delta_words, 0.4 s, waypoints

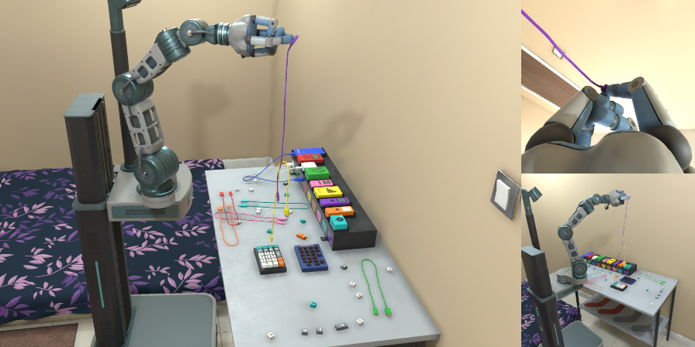R 79 332 1419, 97 0 -23, 0 -100 0, 0, tips 0 21 128, 9 0 153, 0 -19 96, -9 0 153. Base. Camera 1115, 1 46 89, 100 -2 0

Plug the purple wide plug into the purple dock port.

R right 4 down 3 near 50 cw 9t500506493i483500488m500495503r517500488 B500500500
